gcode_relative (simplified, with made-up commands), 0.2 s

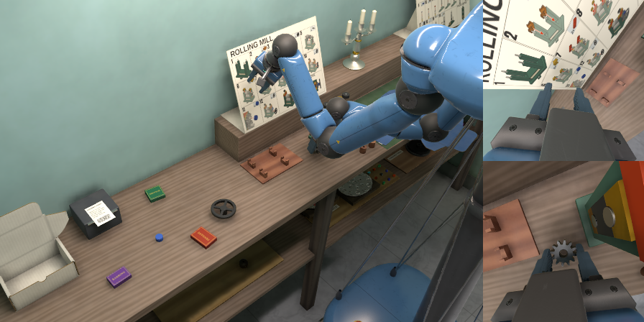R 493 59 42, 29 -1 -96, -14 -99 -3, 47. L 639 237 318, 53 -1 -85, -81 -30 -51, 44. Base. Camera -404 1172 1224, 57 -48 -67, -63 -77 1

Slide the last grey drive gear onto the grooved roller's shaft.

T1 G91 G1 X-15.6 Y-12.8 Z16.1 A4.9 B0.9 C-3.6 S37.0
